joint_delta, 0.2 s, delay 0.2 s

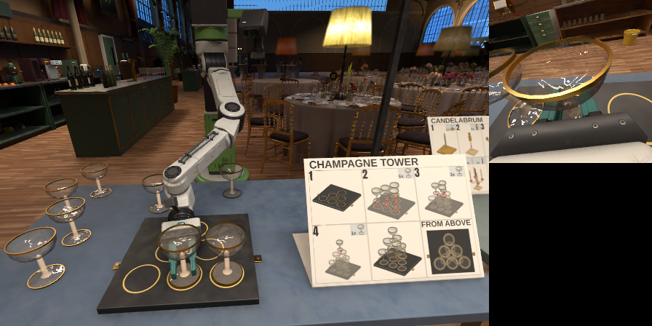R joints -20 63 92 53 11 -44 85, 1106 -40 53, 93 17 -33, 18 -98 0, 32. Torso joints 413. Base. Camera 1528 78 487, -92 5 -38, 6 100 -1

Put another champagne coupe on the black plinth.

R438498526631494424518514 B500500500
